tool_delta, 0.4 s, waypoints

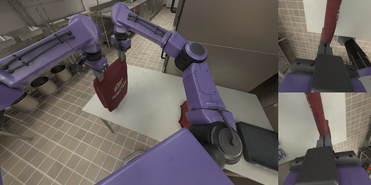R -109 318 517, -15 99 8, -87 -17 46, 8. L -197 318 343, -15 98 8, 87 17 -46, 7. Base. Head -28 52. Camera 688, 0 79 62, 100 0 0

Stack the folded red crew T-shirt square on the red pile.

R605435460508493554497 L415474478493508554498 B500500500
